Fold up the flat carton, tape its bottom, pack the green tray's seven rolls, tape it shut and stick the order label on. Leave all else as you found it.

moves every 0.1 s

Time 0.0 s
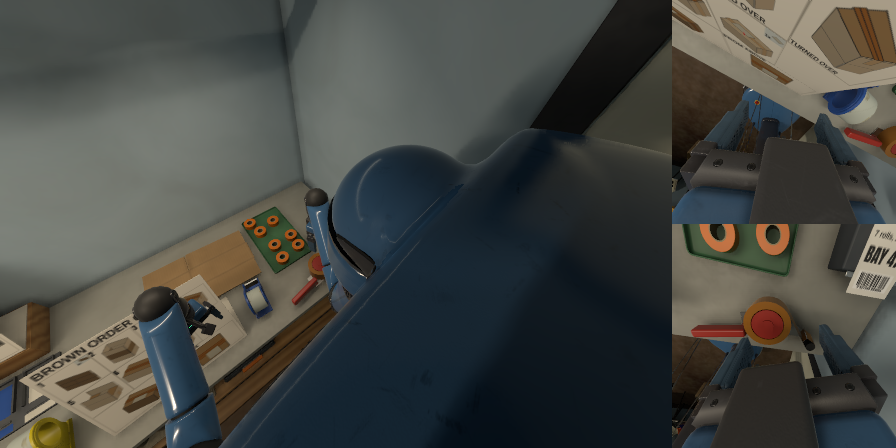C551 R487686381500600500549500587094e511650308 L406678293500600500549500587094e444643227 E439551

hold
E509500
E531501
E563501
E596502
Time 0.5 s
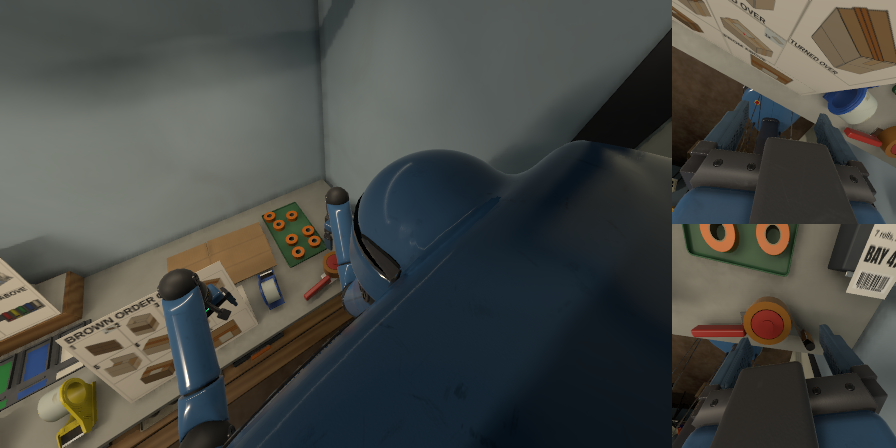C551 R511686381500600500562500578094e523650306 L417678308500600500562500578094e444643236 E448551

E622502
E637503
E639503
E628503
E605502
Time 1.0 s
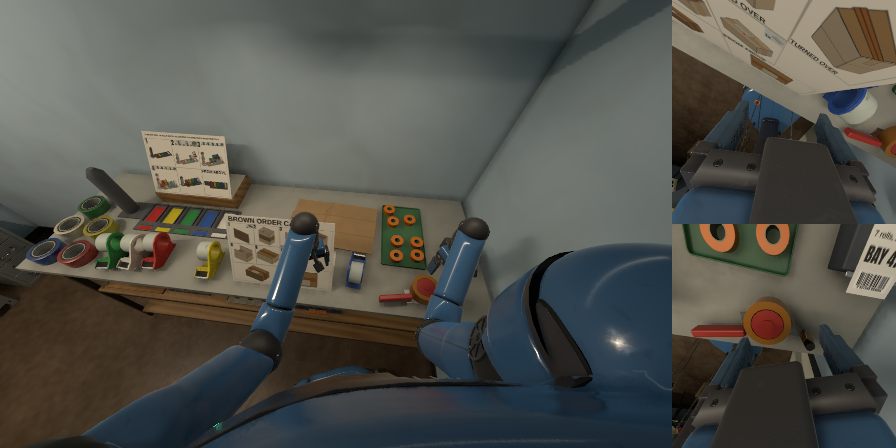C552 R608685339500600500598500518094e567649274 L489678345500600500598500518094e462642273 E489552

E571502
hold
hold
hold
hold
hold
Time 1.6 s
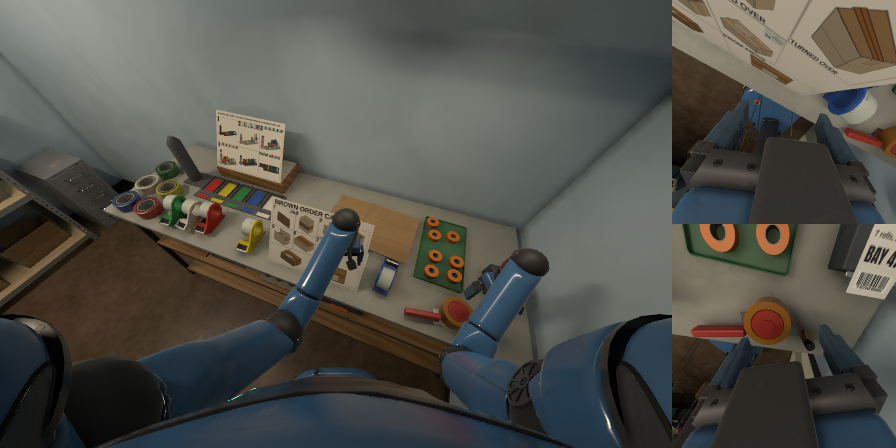C552 R626685318500600500600500500094e574649262 L510678346500600500600500500094e471642280 E500552

hold
hold
L490498484504500498500
L480496467507500496500
L476495460508500495500
L478494462507500496500
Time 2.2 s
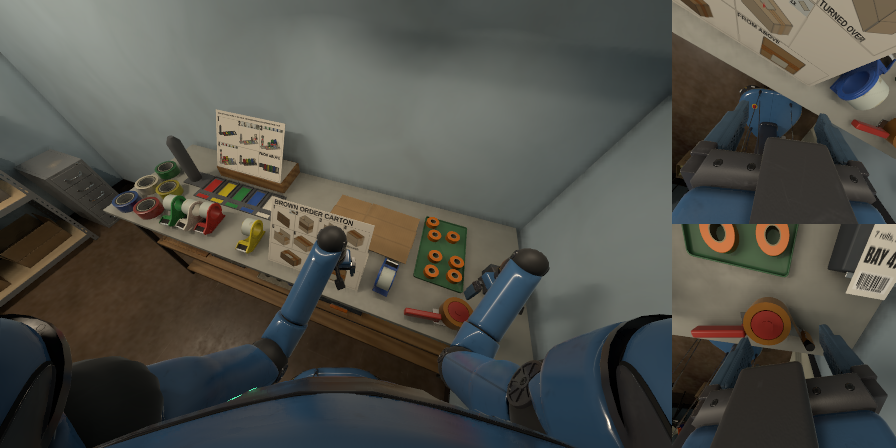C552 R626685318500600500600500500094e574649262 L502676333506599510600494500094e463649266 E500552

L486496476504500498500
hold
hold
hold
hold
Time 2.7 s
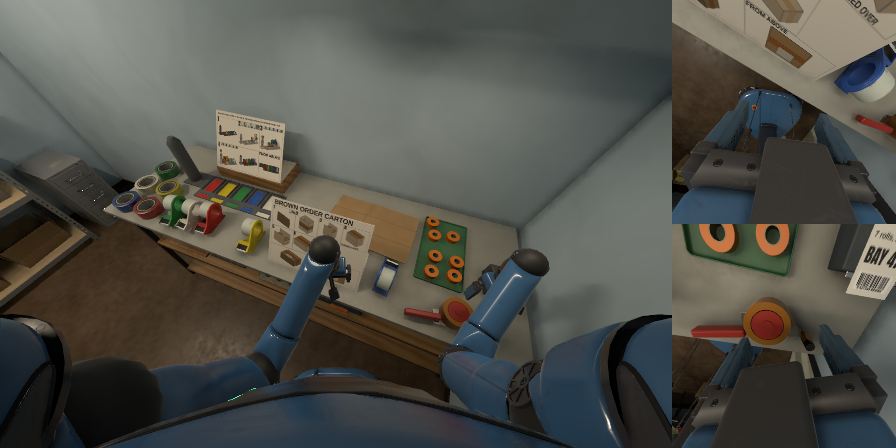C552 R626686318500600500600500500094e574649261 L500676329507599512600493499094e458651259 E500552

hold
L498499498
L498499498
hold
hold
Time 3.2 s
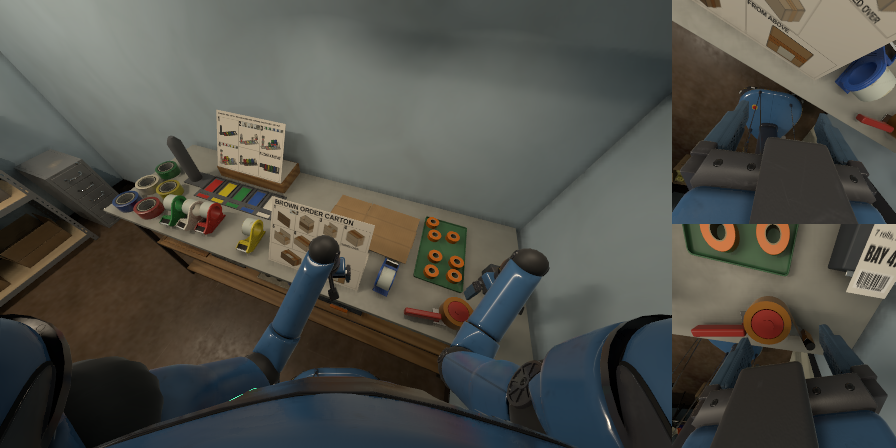C552 R626685318500600500600500500094e574649262 L500675329507599512600493499094e459651260 E500552

hold
B502503496
L500499499 B506512484
B512525468
B518537453
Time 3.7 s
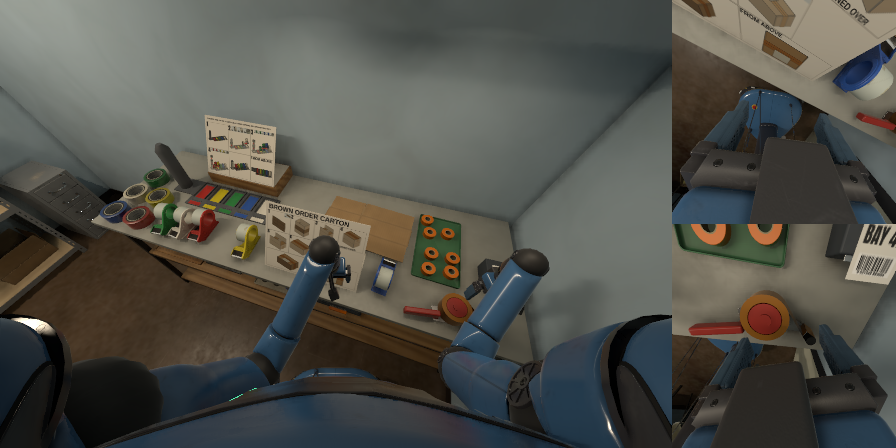C552 R625686319499600500600501500094e573649263 L499675329506599512600494499094e458651259 E500552

B523545442
B526549436
B527548436
B525545439
L504500501500500500500 B521538448
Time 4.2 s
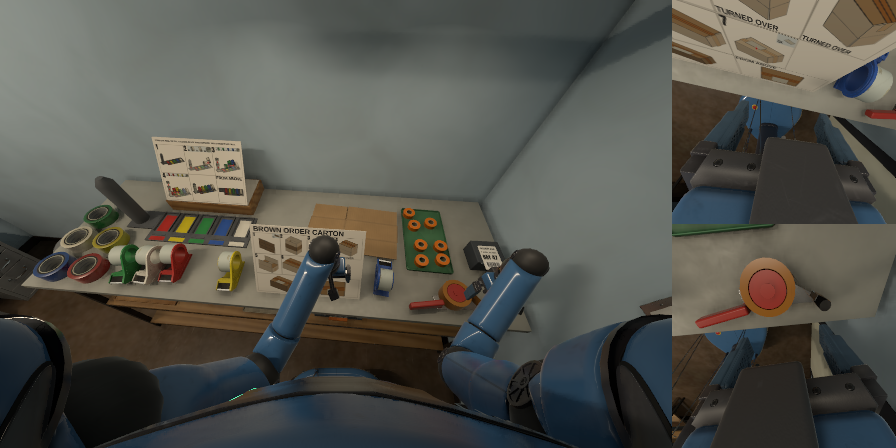C552 R627685318500600500600500500094e577649262 L501675329507599512600493500094e462651257 E500552

B515528461
B508516478
L503499497
hold
hold
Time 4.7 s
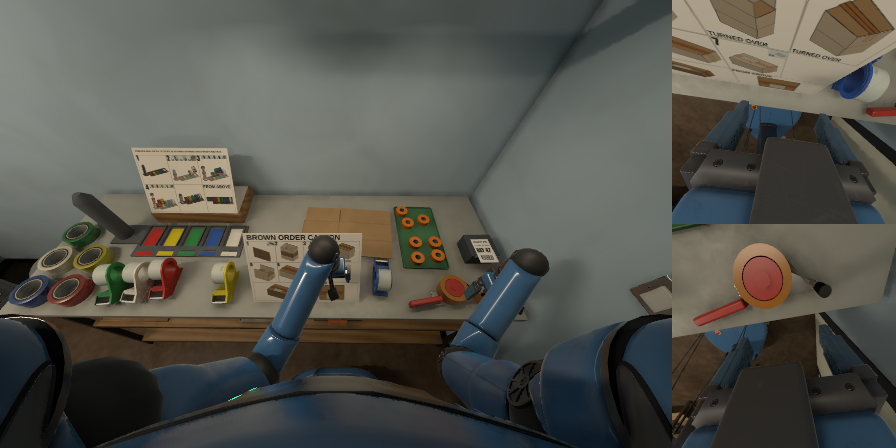C552 R626685318500600500600500500094e574649262 L500675329507599512600493500094e459651260 E500552

hold
hold
hold
hold
hold
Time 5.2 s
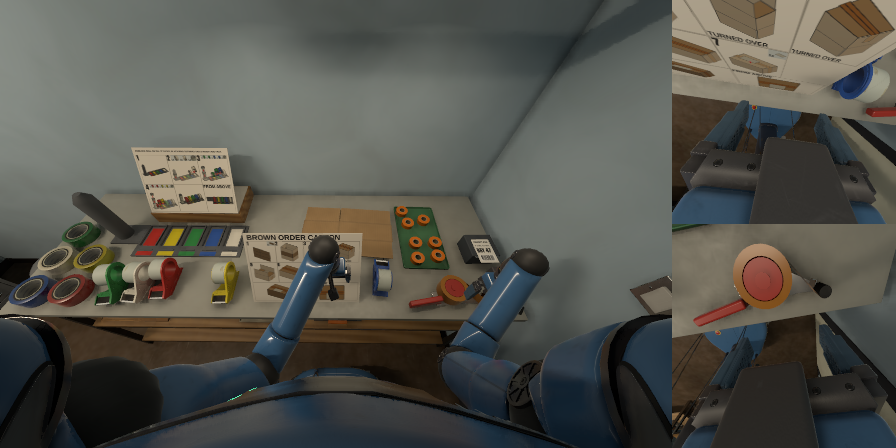C552 R627685318500600500600500500094e575649261 L500675329507599512600493500094e459651259 E500552

hold
hold
R486504516499506501460 L495490491503500498500
R470507532497513503460 L490481484507500496500
R463506537497515503460 L487479481508500495500
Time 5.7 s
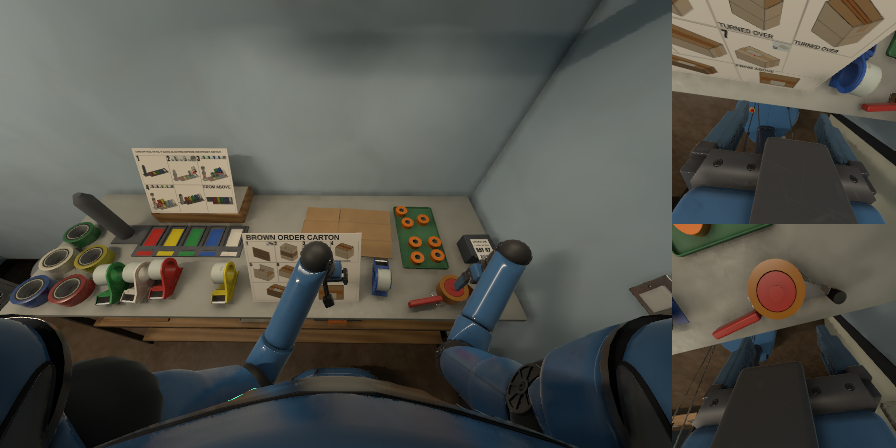C552 R618688327497600497599503488080e573649265 L497670324511598519599489499094e455652255 E500552

R463503537497515503460 L487480482507500496500
R464502536497516503467 L492487488504500498500
R465500536498516503500 L499496496501500499500
R464497537498516503500
R464495537498516503500 L501500501
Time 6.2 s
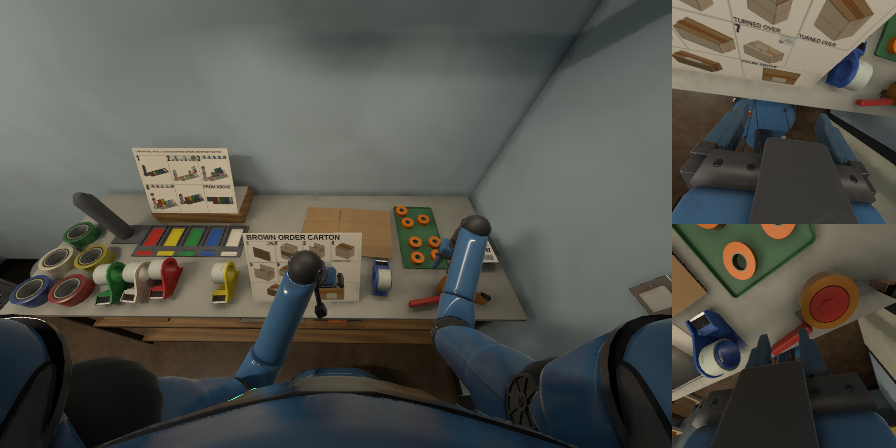C552 R598687347491599494591506458040e572645278 L495666320514596524599486498094e452653249 E500552

R463492535498515504500
R462489534498515504500
R462486532497515504500
R462484531497515504500
R461482530497515504500
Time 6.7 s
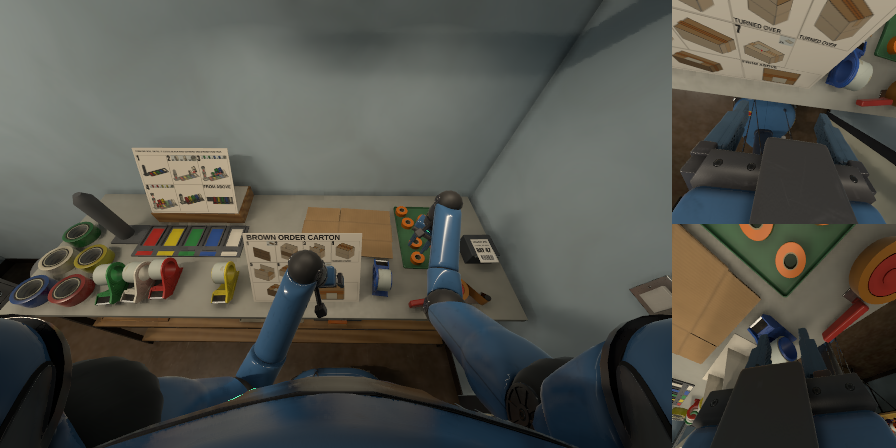C552 R577681365482598492575508434040e570638292 L495666320514596524599486498094e452653249 E500552

R461481528497515504500
R461480527497514505500
R460478525496514505500
R458477522495514506500
R457476519495514506500
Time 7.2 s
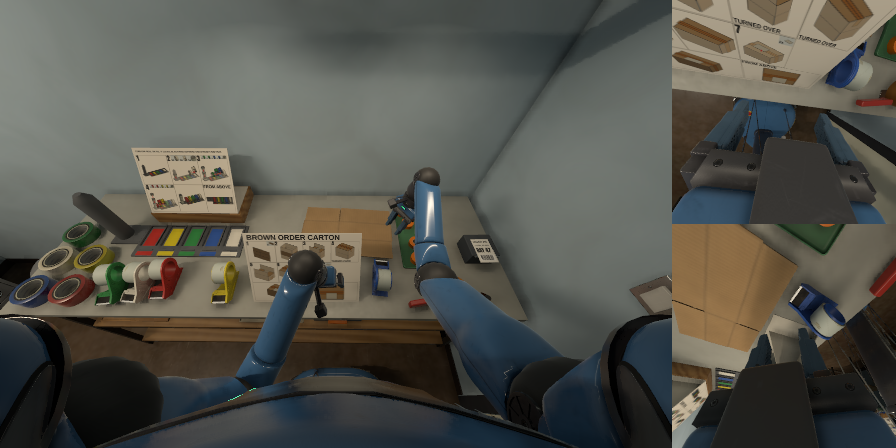C552 R555669379471595490553507416040e564628305 L495666320514596524599486498094e452653249 E500552

R456477515494513506500
R454478512492513506500
R453479509491513506500
R452481505490513505500
R451483500489512505500
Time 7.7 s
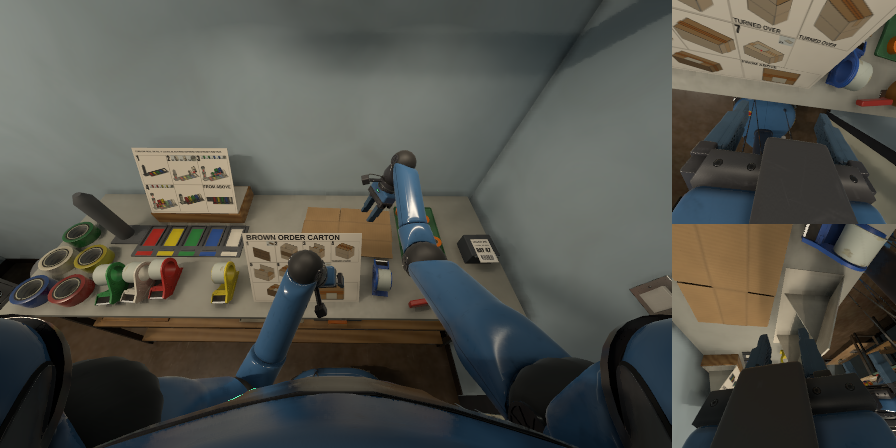C552 R529658384459589483531496405040e556619314 L495666320514596524599486498094e452653249 E500552

R450485497488511505500
R451488493488511504500
R452490489487511503500
R452492485486510503500
R453494483485509503500
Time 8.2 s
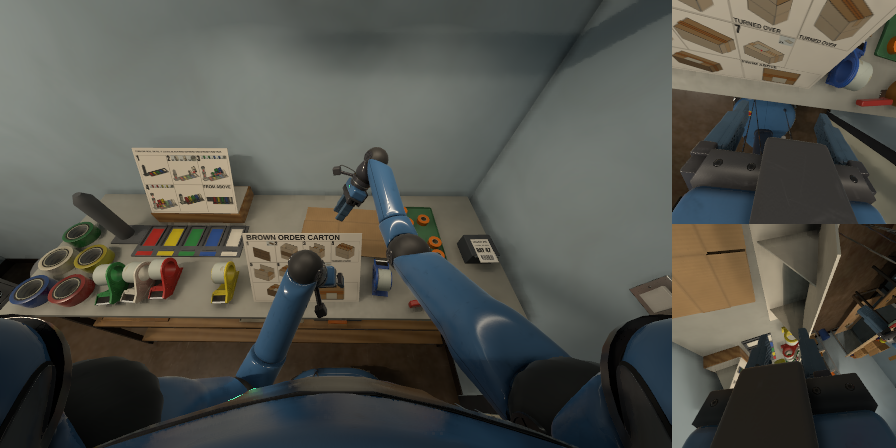C552 R502652378449580470512473405040e546614317 L495666320514596524599486498094e452653249 E500552

R455498481485508502500
R456501478485508501500
R459505477487507500500
R465507478489505500500
R480505486
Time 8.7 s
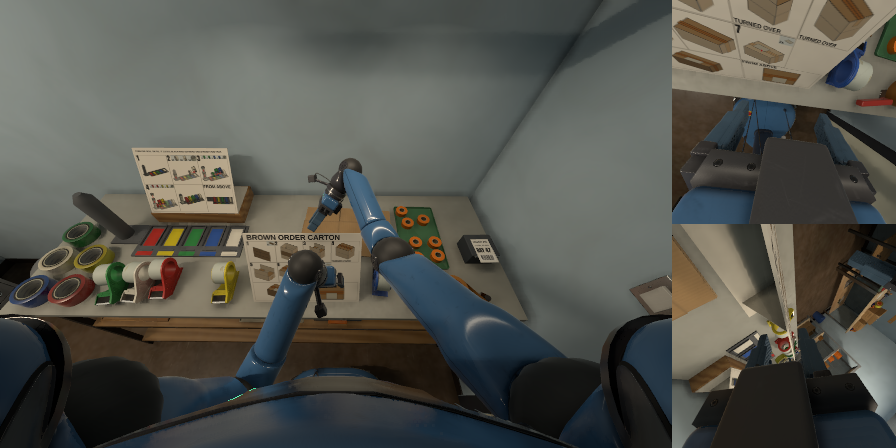C552 R480654367444571458501450413040e536614315 L495666320514596524599486498094e452653249 E500552

R494502496
hold
hold
hold
hold
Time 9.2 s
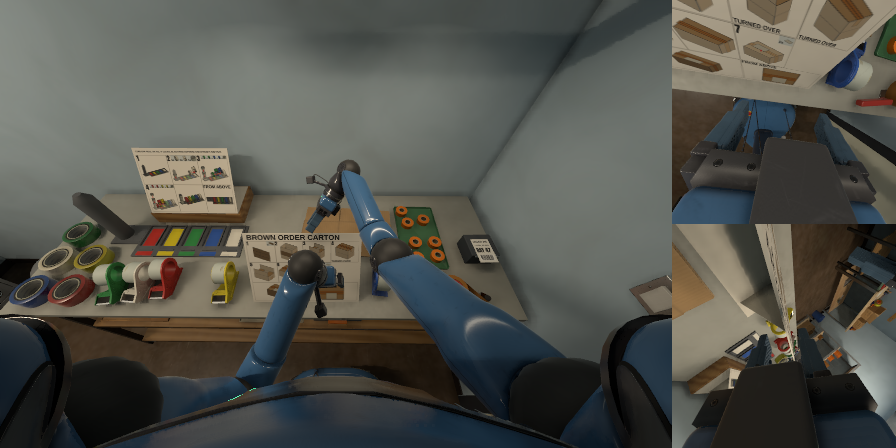C552 R480655367443571458501450413040e535614314 L495666320514596524599486498094e452653249 E500552

L500500500
hold
hold
R501500499499500500500
hold
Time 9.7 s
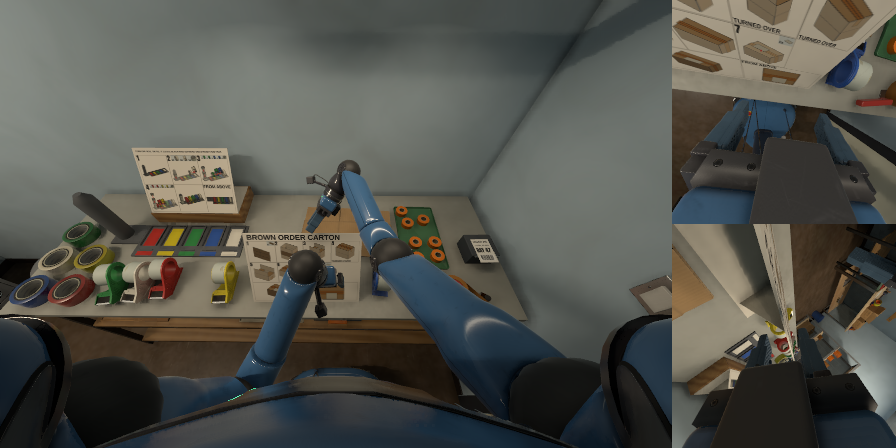C552 R480655367444571458501450414040e536614315 L495666320514596524599486498094e452653249 E500552

R500499500 L500500500
R496503497 L494505490499500501500
R491510491 L484514473496500503500
R487515487 L477519461494500504500
R486516487 L474521457493500504500
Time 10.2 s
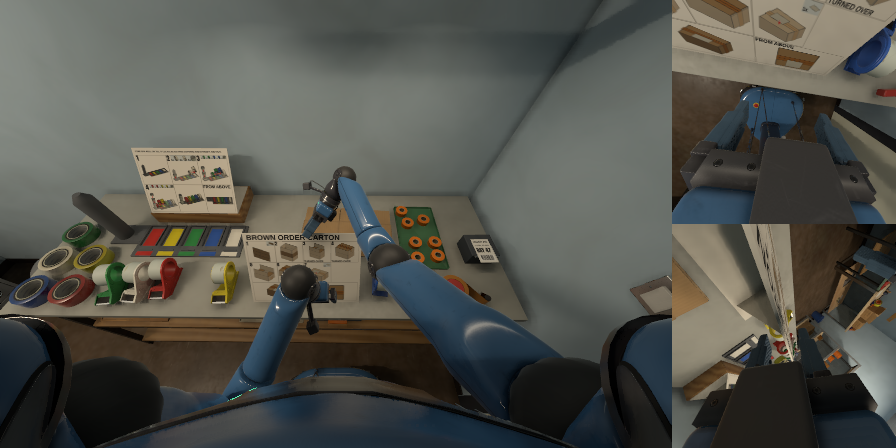C552 R476659363443571458501450414040e534617312 L487672308510598517600490499094e447653240 E500552

R487515489 L474520456492500504500
R488515491 L474519456492500505500
R491511494501500500460 L475518457491500505500
R496505497 L475517457491500505500
R499496499499501501500 L480512466493500504500
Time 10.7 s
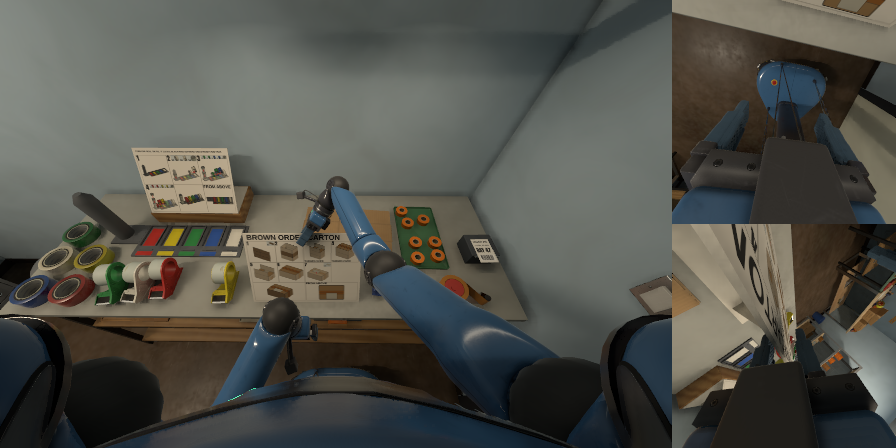C552 R471665359443571458501450413025e532620309 L473682284501600502600499500094e435649219 E500552

R499485499496502501500 L490505483
R496474497496502501500 L498501496499500501500
R491464494497501502500
R485460488498500504500 L501500501
R478459482499499505500
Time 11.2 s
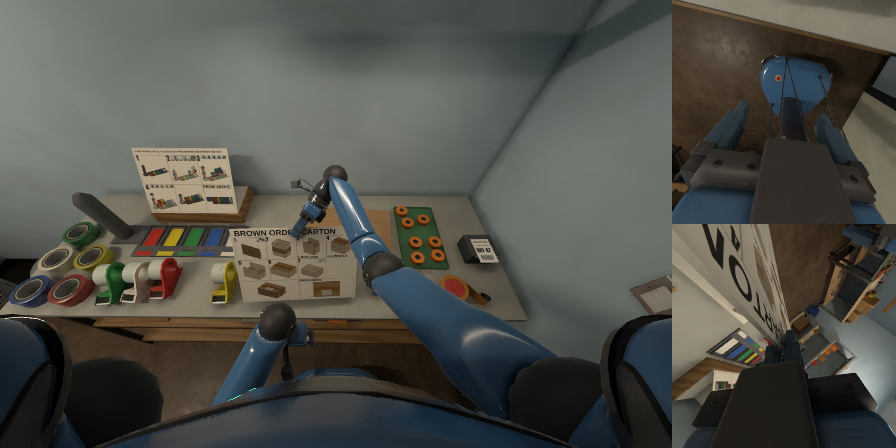C552 R466648355440567456502446416007e531620308 L472683282500600500600500500094e433647216 E500552

R473463475499499504500
R470467471499499503500
R468472469
R467475469499501499500
R467478469499502496500
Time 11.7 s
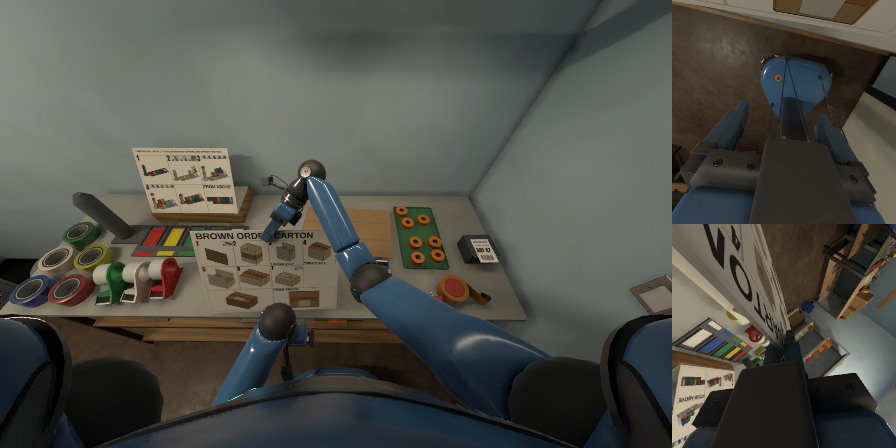C552 R449632340439566456502446416007e524623302 L472683282500600500600500500094e433647216 E500552

R466481469500502495500
R473487476500501496500
R487493488
hold
hold
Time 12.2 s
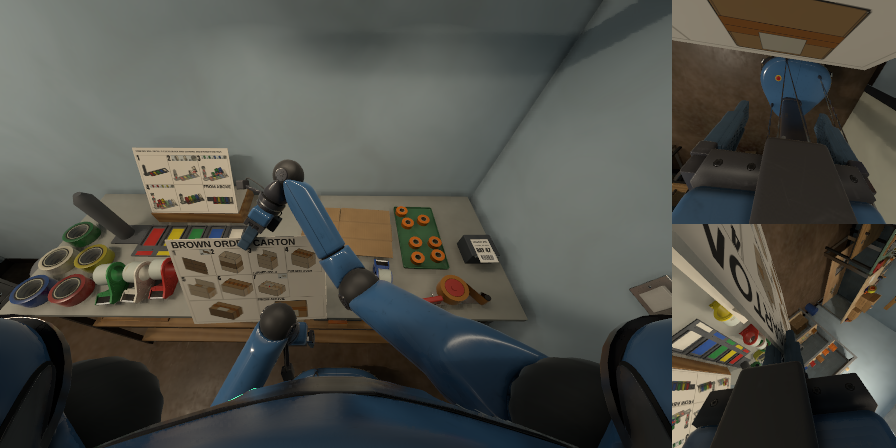C552 R440628332442569457498446416007e517622299 L472683282500600500600500500094e433647217 E500552

hold
hold
hold
B501503500
B502508500
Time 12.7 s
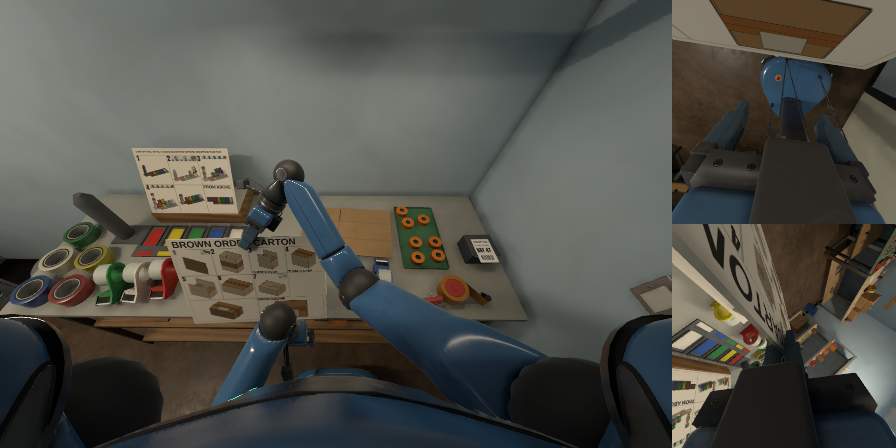C552 R440628332441569457498446416007e517622299 L472683282500600500600500500094e433647217 E500552

B503514500
B504519500
B505524500
B506529500
B507535500
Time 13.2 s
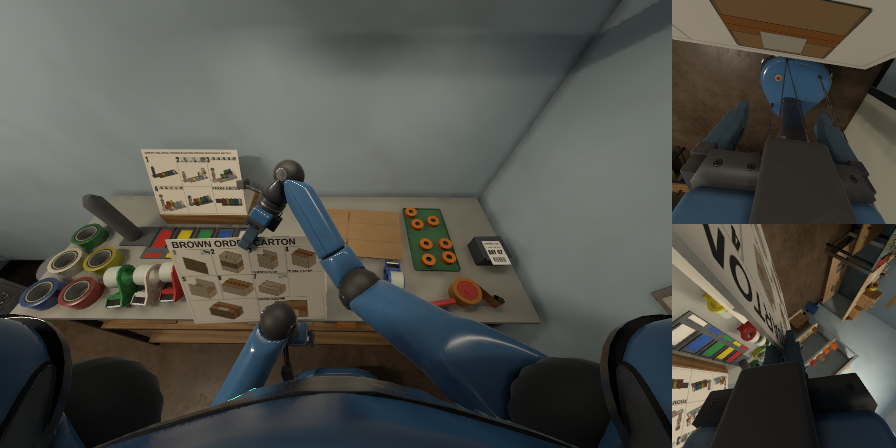C552 R440628332441569457498446416007e518622298 L472683282500600500600500500094e435647216 E500552

R499499500499500500500 B508539500
B509543500
R499500500 B510547500
B511551500
B512554500
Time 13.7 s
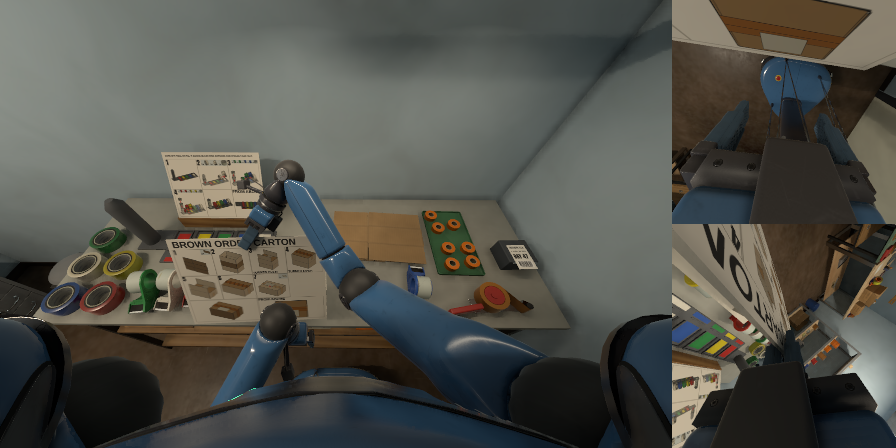C552 R440628332441569457498446416007e519622298 L472683282500600500600500500094e436647216 E500552

B513557500
B513560500
B513561500
B513563500
B514564500
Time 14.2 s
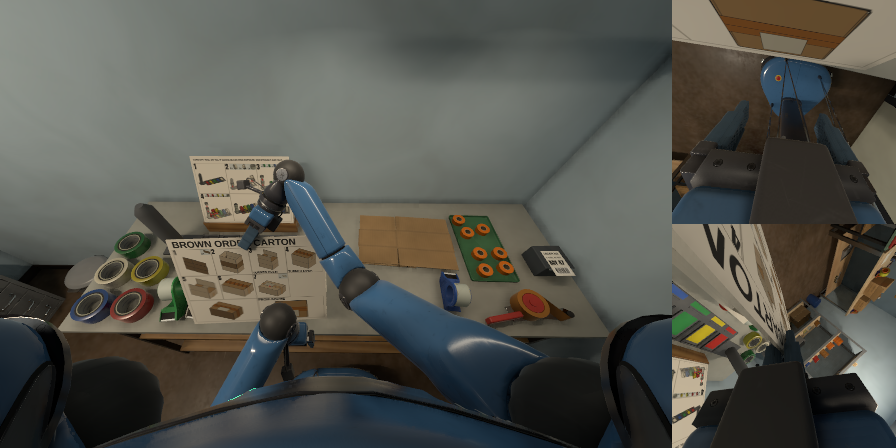C552 R440628332441569457498446416007e520622298 L472683282500600500600500500094e437647216 E500552

B514564500
B514564500
B513565499
B513564499
B513562500
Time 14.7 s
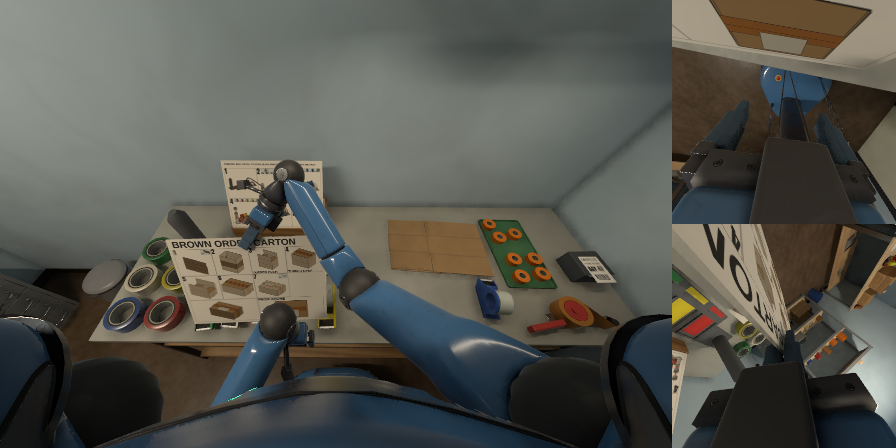C552 R440628332441569457498446416007e520622298 L472683282500600500600500500094e437647216 E500552

B513560501
B513558500
B512555500
B511552500
B510549500
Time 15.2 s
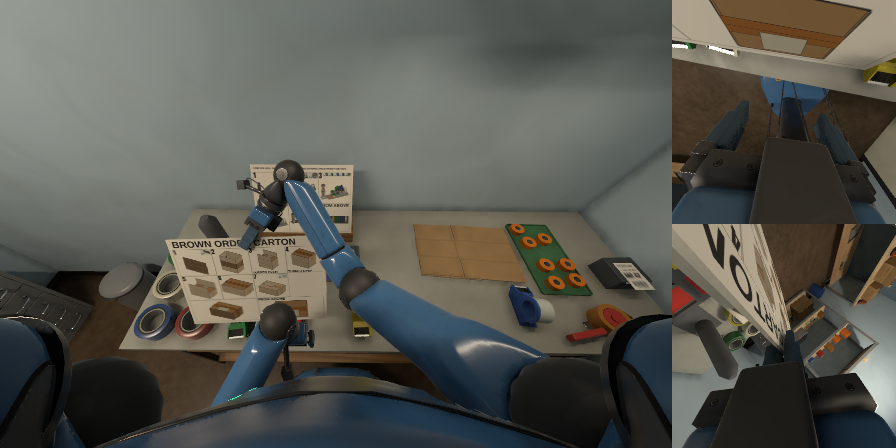C552 R440628332441569457498446416007e520622298 L472683282500600500600500500094e436647215 E500552

B510545500
B509540500
B508535500
B506531500
B505526500
